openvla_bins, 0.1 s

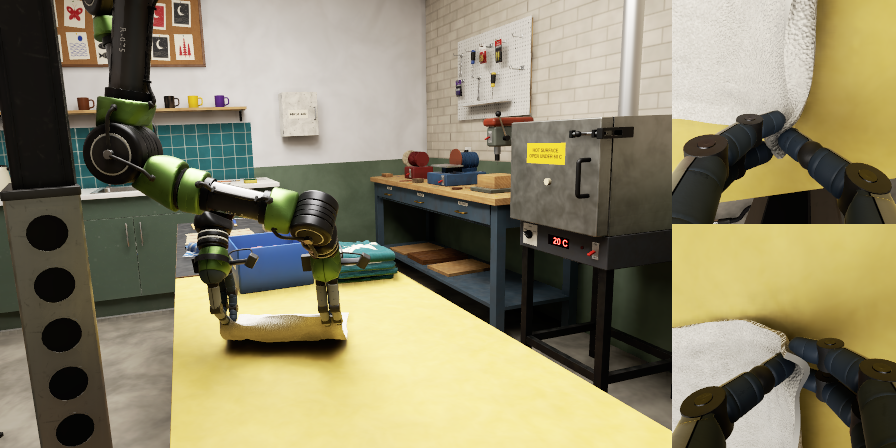R -5 181 992, 12 95 29, -7 30 -95, 0, tips 0 -1 143, 12 12 145, -12 11 146. L -223 187 1012, 12 95 30, -7 31 -95, 0, tips 0 5 145, 12 -8 149, -12 -15 144. Base. Camera 1227, -4 -98 -17

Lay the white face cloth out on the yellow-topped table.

128 126 131 127 127 128 0 128 128 128 128 128 128 128 128 128 128 126 131 127 128 128 0 128 128 128 128 128 128 128 128 128 128 128 128
